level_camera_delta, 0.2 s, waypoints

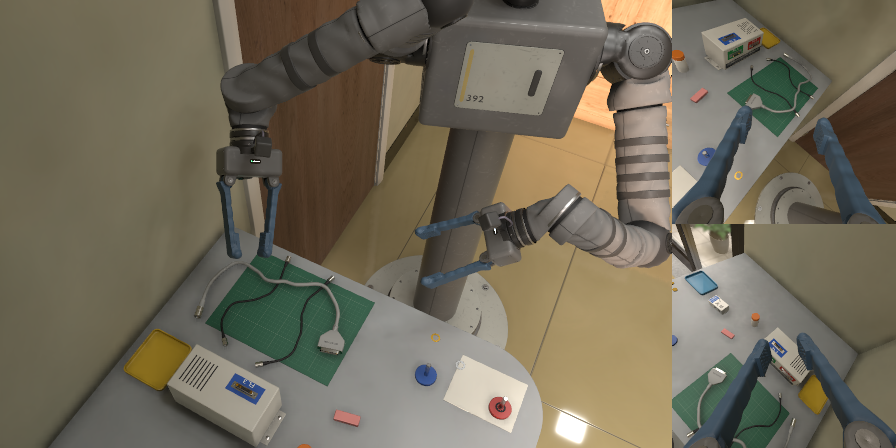R -133 796 568, 0 63 -78, -87 -39 -32, 35. L 176 902 628, -80 59 8, -5 -19 98, 82. Camera 1154, 1 79 61, 100 -1 0

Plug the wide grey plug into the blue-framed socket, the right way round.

R497529504519484519500 L449547490505481486500
